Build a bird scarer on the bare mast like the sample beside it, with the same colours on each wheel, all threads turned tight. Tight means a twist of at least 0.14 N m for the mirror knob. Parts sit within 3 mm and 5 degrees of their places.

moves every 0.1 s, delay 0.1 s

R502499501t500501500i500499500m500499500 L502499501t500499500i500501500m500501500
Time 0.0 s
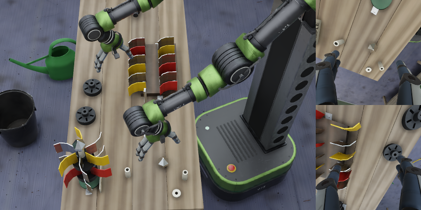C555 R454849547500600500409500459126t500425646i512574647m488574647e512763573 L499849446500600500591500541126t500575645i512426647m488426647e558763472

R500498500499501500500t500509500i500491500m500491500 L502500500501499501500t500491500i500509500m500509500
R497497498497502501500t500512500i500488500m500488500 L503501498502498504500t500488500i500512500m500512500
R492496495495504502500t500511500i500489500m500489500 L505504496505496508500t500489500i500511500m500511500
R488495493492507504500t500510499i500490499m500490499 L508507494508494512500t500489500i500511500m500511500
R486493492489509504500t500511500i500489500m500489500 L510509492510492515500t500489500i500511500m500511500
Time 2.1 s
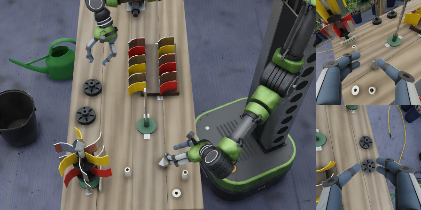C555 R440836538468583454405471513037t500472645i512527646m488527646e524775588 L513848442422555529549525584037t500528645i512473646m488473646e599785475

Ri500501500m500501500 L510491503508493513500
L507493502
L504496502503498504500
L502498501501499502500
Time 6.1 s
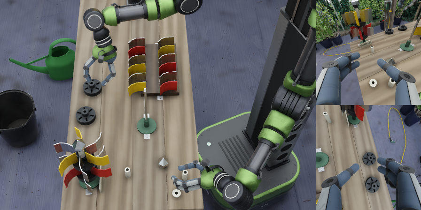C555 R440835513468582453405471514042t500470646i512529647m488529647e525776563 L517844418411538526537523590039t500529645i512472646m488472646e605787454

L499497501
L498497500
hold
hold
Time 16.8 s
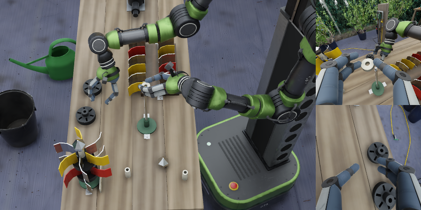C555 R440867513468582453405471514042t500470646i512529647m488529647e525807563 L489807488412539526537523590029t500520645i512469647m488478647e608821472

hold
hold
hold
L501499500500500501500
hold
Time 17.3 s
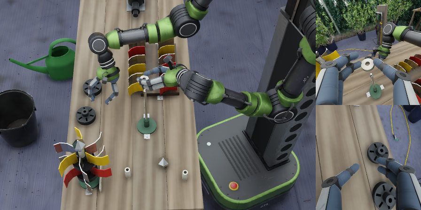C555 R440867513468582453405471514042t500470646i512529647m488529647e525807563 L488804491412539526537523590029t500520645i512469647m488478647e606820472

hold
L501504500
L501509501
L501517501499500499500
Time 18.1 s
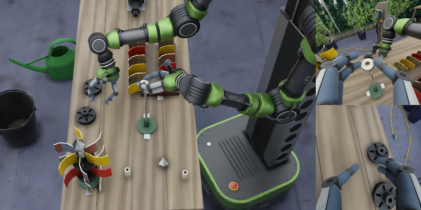C555 R440867513468582453405471514042t500470646i512529647m488529647e525807563 L488811492412539526537524590029t500520645i512469647m488478647e608821473

L502519500
L502516500
L501516500
L501520500
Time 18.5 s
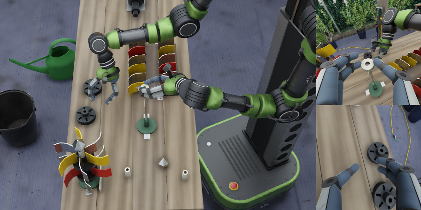C555 R440867513468582453405471514042t500470646i512529647m488529647e525807563 L488818492412540525537525589029t500520645i512469647m488478647e611821473

L501526500
L501534500
L501541500
L502545500
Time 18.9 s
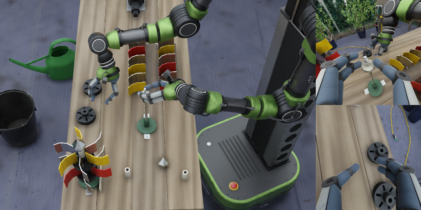C555 R440867513468582453405471514042t500470646i512529647m488529647e525807563 L488827492412540525537525589028t500519644i512469647m488478647e613821473

L502547500
L502548500
L502548500
L501548500
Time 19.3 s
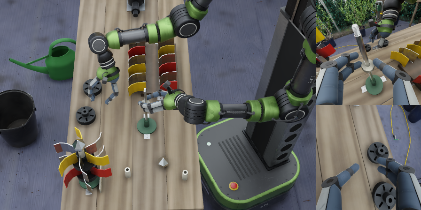C555 R440867513468582453405471514042t500470646i512529647m488529647e525807563 L488843492412540525537525589028t500519644i512469647m488478647e616821474

L501548500
L501546500
L502543500
L502536500
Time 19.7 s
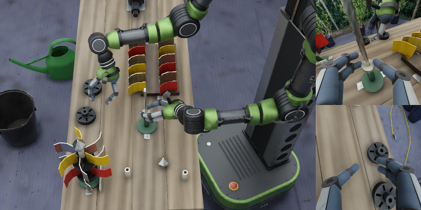C555 R440867513468582453405471514042t500470646i512529647m488529647e525807563 L488858492412540525537525589028t500519644i512469647m488478647e616821474

L502529500
L501519501
L501512501
hold
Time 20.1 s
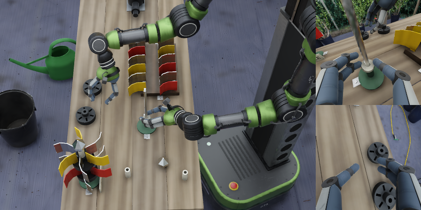C555 R440867513468582453405471514042t500470646i512529647m488529647e525807563 L488868492412540525537525589028t500519644i512469647m488478647e614821473

hold
hold
L501501500
hold
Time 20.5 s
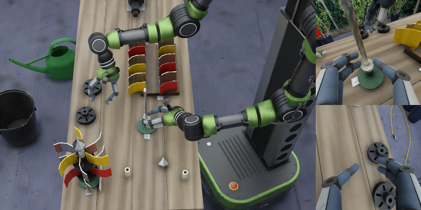C555 R440867513468582453405471514042t500470646i512529647m488529647e525807563 L488869492412540525537525589028t500519644i512469647m488477647e614821473

hold
R499499499499501501500 Lt500499500m500503500
R497499498497502501500 L502500499t500499500m500500501
R494499495494505502500 L505498499t500502500i500498500m500498500
R490499493492507503500 L509495497t500503500i500497500m500497499
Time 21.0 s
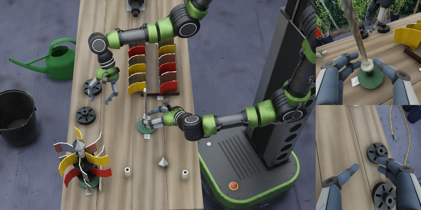C555 R440867513467581452406471515042t500470646i512529647m488529647e525807563 L488869492412540525537525589029t500519645i512469647m488477648e614821473

R488499492489509504500 L515489494t500504500i500496500m500497499
R486498491488510505500 L522484490501498499500t500505500i500499500m500496500
R486498490488510505500 L525478483502496498500t500506500i500502500m500497500
R485498490488510505500 L525475476504493497500t500505501i500505500
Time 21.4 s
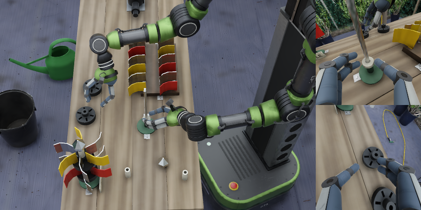C555 R435866510460575447409469527042t500470646i512529647m488529647e526808564 L492866490412541525537525590036t500523645i512466647m488474647e618821474

R485499490488510505500 L521472467505490497500i500505500
R485500490487511505500 L517470459505489496500t500502501
R485499490488511505500 L513470453505489496500t500501500
R486500491489510504500 L510470450505489496500
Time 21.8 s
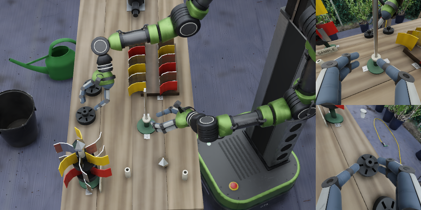C555 R430866507449565443414469541042t500470646i512529647m488529647e526808564 L499858481412543519529519594040t500528646i512471647m488472647e626821476

R489499493491508504500 L508470448504490496500
R492499495493505503500 L506470446504491496500
L505470444504491496500
L504470444504491497500
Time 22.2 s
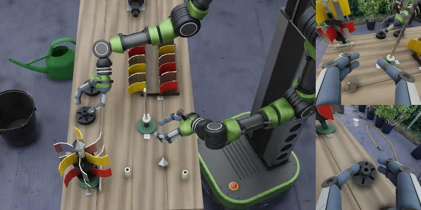C555 R425866504441556442420471553042t500470646i512529647m488529647e526808564 L501848464412547511519513597040t500529645i512472647m488472647e625821477

L503470444503492497500
L502471444503492497500
R501499500 L502471444503493497500
L502471443503493497500
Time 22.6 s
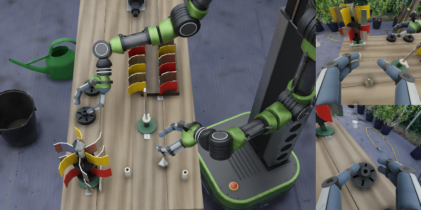C555 R425866504440555441421471554042t500470646i512529647m488529647e526808564 L502839445413550505511508599040t500529645i512472647m488472647e619821474

L502470442503493497500
L502470441503493497500
L502470440503493497500
L502470440503493497500
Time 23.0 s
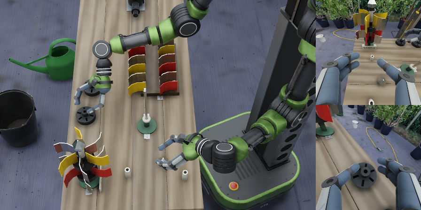C555 R425866504440555441421471554042t500470646i512529647m488529647e526808564 L502829426415552501503504600040t500529645i512472647m488472647e610821466

L502471443503493498500
L502473448502494498500
L502480461501495498500
L501485473
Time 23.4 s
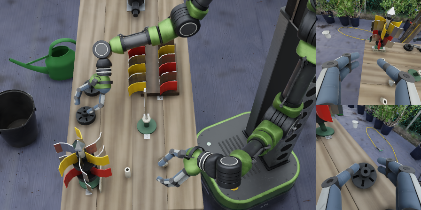C555 R425866503440555441421471554042t500470646i512529647m488529647e526808564 L503820407417555496496500600040t500529645i512472647m488472647e602818455

L501492486501498499500
hold
L501498499500499500500
hold
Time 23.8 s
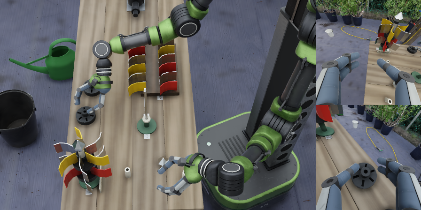C555 R425866503440555441421471554042t500470646i512529647m488529647e526808564 L503817400418556495493499600040t500529645i512472647m488472647e600816450

hold
hold
R501501500
R501504499
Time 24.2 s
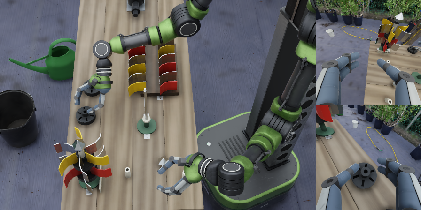C555 R425866503440555441421471554042t500470646i512529647m488529647e526808564 L503817400417556494493500600040t500529645i512472647m488472647e600816450

R502509498499501500500
R502514498
R502517499
R501517500
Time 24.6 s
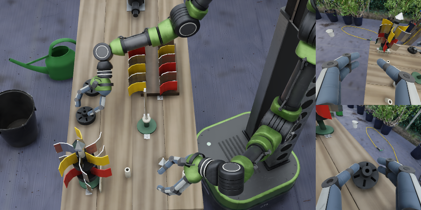C555 R425869503440554441421472554042t500470646i512529647m488529647e525808564 L503817400417556494493500600040t500529645i512472647m488472647e600816450

R501514500
R501510500
R501506500
hold
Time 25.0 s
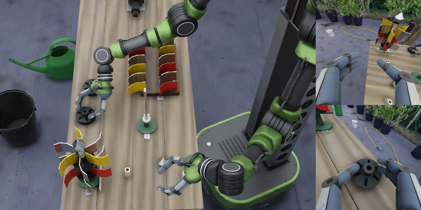C555 R425874503440554441421472555042t500470646i512529647m488529647e523806563 L503817400417556494493500600040t500529645i512472647m488472647e600816450

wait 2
Rt500499500
hold
Rm500495502
R501500501t500509501m500493501
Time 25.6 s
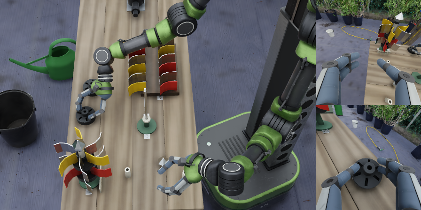C555 R425874502440554441421472555041t500471645i512529647m488529647e523806563 L503817400417556494493500600040t500529645i512472647m488472647e600816450

Rm500493500
Rm500491499
Rt500504500m500491499
Rm500491499
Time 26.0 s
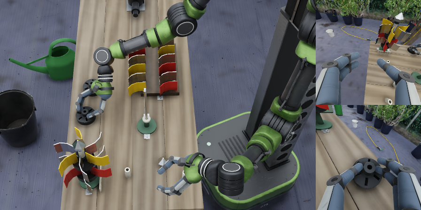C555 R425875503440554441421472555029t500479646i512529647m488520647e523806563 L503817400417556494493500600040t500529645i512472647m488472647e600816450

Rt500502500m500491498
Rt500504500m500491498
Rt500506500
hold
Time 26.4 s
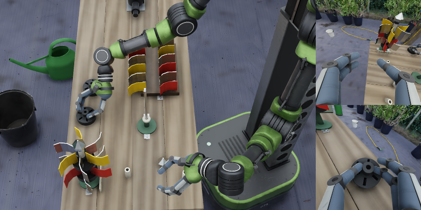C555 R425874503440554441421472555027t500479647i512529647m488516647e523806563 L503817400417556494493500600040t500529645i512472647m488472647e600816450

hold
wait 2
R501495501
R501490500
R503479499
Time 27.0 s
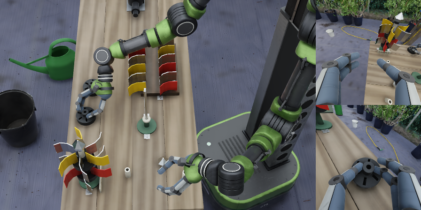C555 R425874503440554441421472555026t500480648i512529647m488517648e523806563 L503817400417556494493500600040t500529645i512472647m488472647e600816450

R507469498
R513458496
R518450494
R523445492
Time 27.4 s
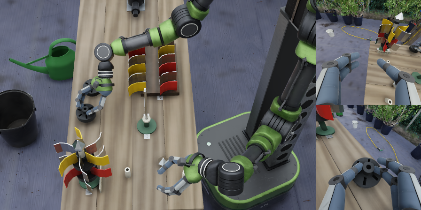C555 R427866502440554441421472555026t500479648i512529647m488517648e528809564 L503817400417556494493500600040t500529645i512472647m488472647e600816450

R527443490
R532442489
R535441487
R538443488
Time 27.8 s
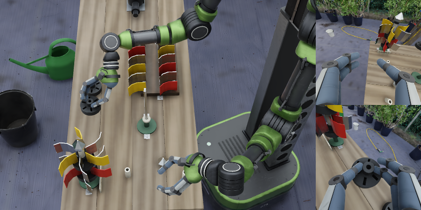C555 R435848499440554442421472555026t500479648i512529647m488517648e538814565 L503817400417556494493500600040t500529645i512472647m488472647e600816450

R539446488
R539450488
R540454488
R540457489
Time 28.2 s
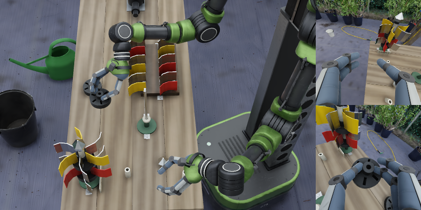C555 R447831494440554442421472555026t500479648i512529647m488517648e546817565 L503817400417556494493500600040t500529645i512472647m488472647e600816450

R542460490500499500500
R544462490
R545463490
R544467491
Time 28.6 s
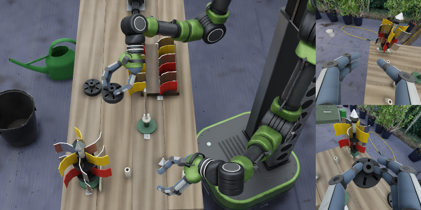C555 R458819491440555442421471554026t500479648i512529647m488517648e551818565 L503817400417556494493500600040t500529645i512472647m488472647e600816450

R541471493
R532478495
R523485497
R513492499
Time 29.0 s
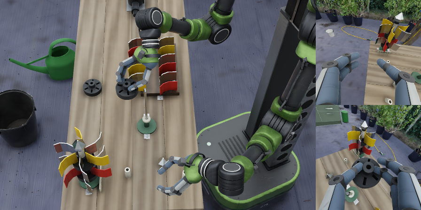C555 R472808488440555441421471554026t500479648i512529647m488517648e556819565 L503817400417556494493500600040t500529645i512472647m488472647e600816450

R506496500
hold
hold
R505499502
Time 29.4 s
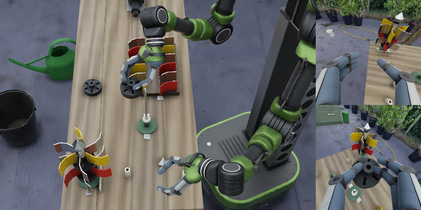C555 R476806487440555441421472554026t500479648i512529647m488517648e557819565 L503817400417556494493500600040t500529645i512472647m488472647e600816450

R510499504
R519499508
R525499511
R527501512
